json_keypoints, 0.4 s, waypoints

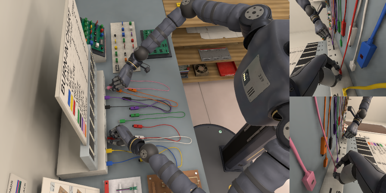R 643 -199 43, 84 13 -52, -8 99 11, 3, tips 14 34 124, 15 60 126, 7 44 64, -10 43 57, -22 42 52. L 639 74 40, 85 2 -53, -8 99 -9, 0, tips 14 -38 123, 20 -55 125, 6 -45 63, -11 -43 56, -22 -42 51. Base. Camera 513 449 992, -3 -53 -85, -100 2 2
{"right": {"points": [541.4, -214.5, 105.5, 643.7, -210.8, 41.8, 641.8, -187.8, 44.3], "thumb": [13.7, 33.7, 124.4], "index": [15.4, 59.6, 126.5], "middle": [6.5, 44.3, 64.2], "ring": [-10.0, 42.9, 56.8], "little": [-21.7, 41.7, 51.5]}, "left": {"points": [537.4, 71.2, 103.5, 638.6, 83.5, 39.5, 640.2, 63.7, 41.3], "thumb": [14.3, -38.1, 123.4], "index": [20.0, -55.3, 125.3], "middle": [6.1, -45.4, 62.5], "ring": [-10.6, -42.9, 55.8], "little": [-22.1, -42.2, 50.6]}, "base": [0.0, 0.0, 0.000]}

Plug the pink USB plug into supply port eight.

{"right": {"points": [541.8, -214.5, 105.2, 644.0, -209.2, 41.7, 642.3, -189.4, 43.9], "thumb": [14.5, 42.6, 121.7], "index": [16.9, 49.6, 123.5], "middle": [6.5, 44.2, 64.5], "little": [-21.2, 41.7, 51.1]}, "left": {"points": [544.3, 71.8, 103.0, 645.6, 84.1, 39.1, 647.3, 64.3, 40.9], "thumb": [19.1, -58.2, 115.6], "index": [19.6, -35.4, 116.1], "middle": [6.1, -45.5, 62.5], "ring": [-10.8, -43.0, 55.7], "little": [-21.7, -42.2, 50.5]}, "base": [0.1, 0.0, 0.000]}
